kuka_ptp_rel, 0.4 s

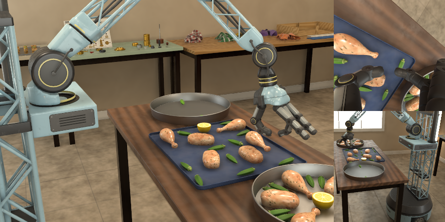R joints 1 45 -27 97 20 34 30, 740 -292 80, 8 -17 -98, 40 -90 19, 25, tips 0 -25 158, 30 122 159, 0 23 160, -30 125 156. Torso joints 534. Base. Camera -92 -1344 604, 36 88 -31, 92 -39 -3

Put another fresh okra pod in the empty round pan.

PTP_REL {A1 2.32, A2 5.71, A3 -4.26, A4 -6.97, A5 4.35, A6 5.22, A7 7.42}
GRIP(24.8)
